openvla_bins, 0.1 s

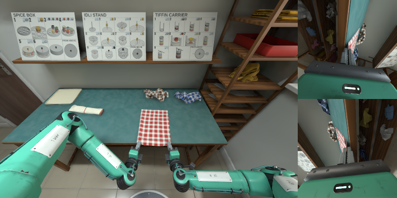R 128 293 677, -10 -40 91, 4 91 40, 3. L -63 292 680, 20 -39 90, 5 -91 -40, 3. Base. Head 0 42. Camera 1466, 0 -74 -67

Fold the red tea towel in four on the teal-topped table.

128 122 124 116 129 127 10 128 121 123 117 128 127 0 128 128 128 128 128
